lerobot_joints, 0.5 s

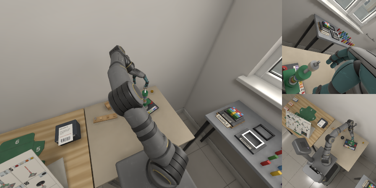R joints -30 43 -48 68 -4 99 118, 486 -78 274, 0 -5 -100, -66 -75 3, 56, tips 12 5 105, 18 74 106, 4 74 105. Torso joints 578. Base. Camera 12 127 749, 62 -27 -74, -40 -92 0
{"j1.pos": -30.0, "j2.pos": 42.8, "j3.pos": -47.6, "j4.pos": 68.0, "j5.pos": -4.5, "j6.pos": 98.7, "j7.pos": 118.5, "grip.pos": 70, "thumb_x.pos": 12.4, "thumb_y.pos": 5.4, "thumb_z.pos": 104.9, "index_x.pos": 18.4, "index_y.pos": 73.7, "index_z.pos": 105.6, "middle_x.pos": 3.7, "middle_y.pos": 74.4, "middle_z.pos": 105.3, "t1.pos": 578.3, "forward.pos": 0.0, "left.pos": 0.0, "turn_left.pos": 0.0}

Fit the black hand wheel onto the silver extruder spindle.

{"j1.pos": -40.4, "j2.pos": 47.8, "j3.pos": -41.7, "j4.pos": 75.7, "j5.pos": -2.1, "j6.pos": 87.9, "j7.pos": 126.0, "grip.pos": 80, "thumb_x.pos": 12.3, "thumb_y.pos": 0.6, "thumb_z.pos": 104.7, "index_x.pos": 18.4, "index_y.pos": 78.4, "index_z.pos": 105.7, "middle_x.pos": 3.7, "middle_y.pos": 77.3, "middle_z.pos": 105.3, "t1.pos": 578.3, "forward.pos": 0.2, "left.pos": -0.1, "turn_left.pos": 0.0}
